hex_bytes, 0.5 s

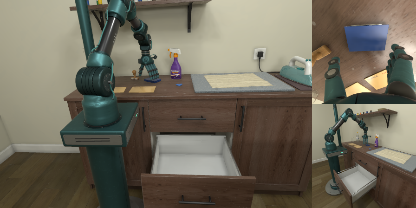R -85 356 1386, -1 100 1, 74 1 -68, 126, tips 0 -76 145, 35 74 147, 12 74 147, -12 74 147, -35 74 147. Camera 1209, -2 39 92, 100 6 0

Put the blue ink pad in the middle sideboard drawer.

9E487D94680880D7DA000800800800800800800800800800800800800800800800
